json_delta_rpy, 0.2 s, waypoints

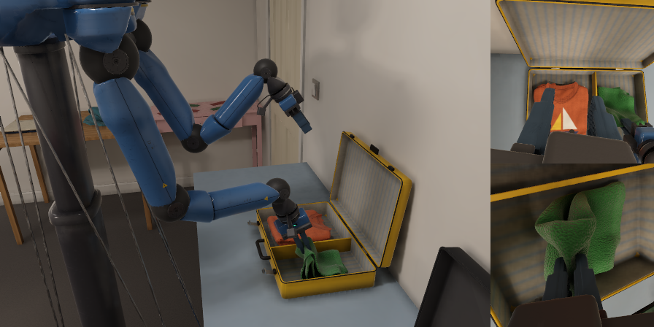R 540 -81 104, 39 0 -92, 92 0 39, 10. L 599 127 426, 57 -10 -82, -17 -98 0, 39. Base. Camera 225 -1051 831, 13 91 -40, 99 -16 -4

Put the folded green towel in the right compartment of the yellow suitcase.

{"right": {"position": {"x": -9.8, "y": -0.2, "z": -9.4}, "rotation": {"roll": 0.2, "pitch": -0.8, "yaw": 0.0}, "grip": 0.06}, "left": {"position": {"x": 0.2, "y": 0.1, "z": -0.1}}, "base": {"forward": 0.1, "left": -0.1, "turn_left": 0.0}}
